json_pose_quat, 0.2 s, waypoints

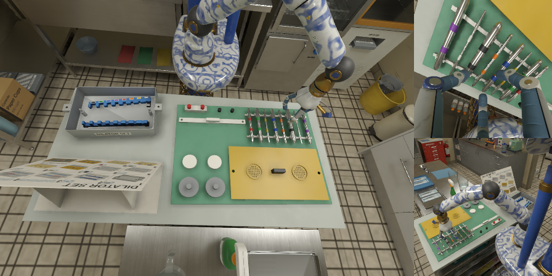R 383 407 95, 0 -8 -100, 10 -99 8, 56, tips 0 -37 147, 31 18 147, -31 18 147. Base. Camera 811 1 732, -42 7 -91, -2 100 8
{"arm": {"position": [0.383, 0.407, 0.095], "rotation": [0.041, 0.998, 0.051, 0.000], "gripper": 0.056, "thumb": [0.000, -0.037, 0.147], "index": [0.031, 0.018, 0.147], "middle": [-0.031, 0.018, 0.147]}, "base": [0.000, 0.000, 0.000]}

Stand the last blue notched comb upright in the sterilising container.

{"arm": {"position": [0.381, 0.353, 0.098], "rotation": [0.040, 0.994, 0.098, -0.005], "gripper": 0.087, "thumb": [0.000, -0.054, 0.147], "index": [0.047, 0.027, 0.147], "middle": [-0.047, 0.027, 0.147]}}
